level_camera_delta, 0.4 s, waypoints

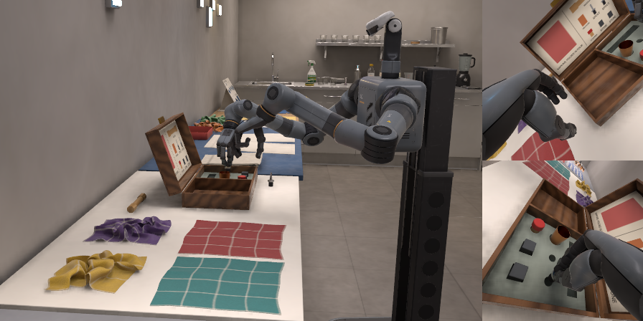R -43 486 2186, 0 100 -1, -35 -1 -94, 0, tips 18 37 123, 24 49 124, 6 53 124, -13 42 58. L 28 364 1782, 1 100 2, 96 0 -28, 49, tips 17 -14 124, 27 -80 125, 6 -80 124, -13 -40 66. Base. Camera 1415, 0 21 98, 100 -1 0

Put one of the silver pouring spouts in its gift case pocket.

R501511504t500504498i500498499m500496498r500500500 L500500500500500500501t500500500i500500500m500500500r500500500 B500500500
